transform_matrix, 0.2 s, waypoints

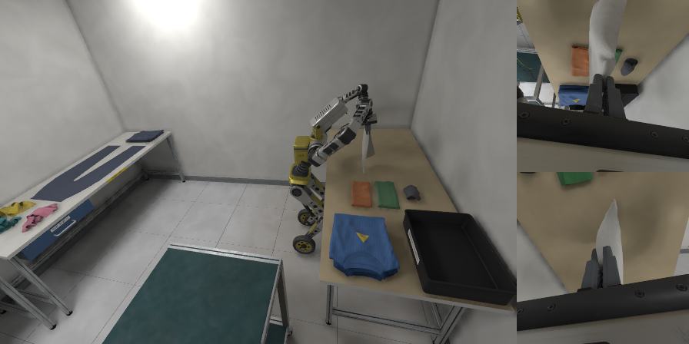R 383 -51 1165, 17 11 -98, -99 0 -17, 3. L 383 160 1197, 15 -48 -86, 98 -1 18, 4. Base. Camera 148 -1687 1913, -29 79 -54, 96 26 -13
right matrix: 0.024 -0.985 0.170 0.383 -0.993 -0.004 0.114 -0.051 -0.112 -0.172 -0.979 1.165; gripper: 0.003
left matrix: 0.091 0.984 0.153 0.383 0.875 -0.006 -0.484 0.160 -0.476 0.178 -0.861 1.197; gripper: 0.004
base: 0.000 0.000 0.000

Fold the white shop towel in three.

right matrix: 0.018 -0.984 0.177 0.386 -0.994 0.002 0.110 -0.054 -0.108 -0.177 -0.978 1.164; gripper: 0.000
left matrix: 0.100 0.982 0.158 0.385 0.882 -0.014 -0.471 0.162 -0.460 0.186 -0.868 1.197; gripper: 0.002
base: 0.001 0.000 0.000
